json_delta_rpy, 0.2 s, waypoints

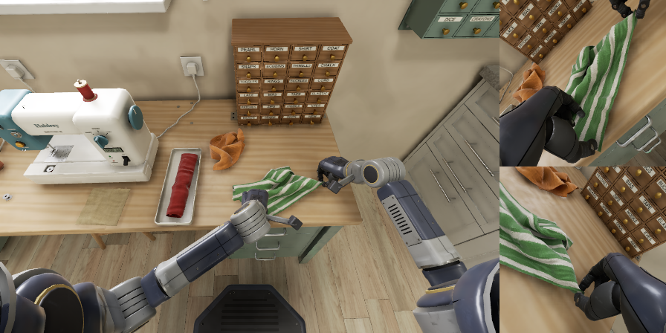R 482 -246 269, 0 0 -100, 90 43 0, 0, tips 16 41 122, 17 54 123, 7 45 63, -10 43 56, -22 42 51. L 386 -33 243, 0 0 -100, -99 14 0, 25, tips 16 -19 125, 15 -75 126, 6 -43 74, -10 -41 66, -22 -39 59. Base. Head 0 55. Camera 105 -1 904, 57 0 -82, 0 -100 0

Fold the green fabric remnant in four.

{"right": {"thumb": {"thumb_x": 0.7, "thumb_y": 9.4, "thumb_z": -3.7}, "index": {"index_x": 1.3, "index_y": -8.6, "index_z": -3.7}, "middle": {"middle_x": 0.0, "middle_y": 0.0, "middle_z": -0.2}, "ring": {"ring_x": -0.1, "ring_y": -0.3, "ring_z": -0.1}, "little": {"little_x": 0.3, "little_y": 0.0, "little_z": 0.0}}, "left": {"position": {"x": -0.2, "y": 0.2, "z": -1.5}, "thumb": {"thumb_x": -1.0, "thumb_y": 0.0, "thumb_z": 0.0}, "index": {"index_x": -0.2, "index_y": 0.0, "index_z": 0.0}, "middle": {"middle_x": -0.1, "middle_y": 0.1, "middle_z": -0.2}, "ring": {"ring_x": -0.1, "ring_y": -0.1, "ring_z": -0.3}, "little": {"little_x": 0.2, "little_y": -0.4, "little_z": -0.1}}, "base": {"forward": -0.1, "left": 0.1, "turn_left": 0.0}}
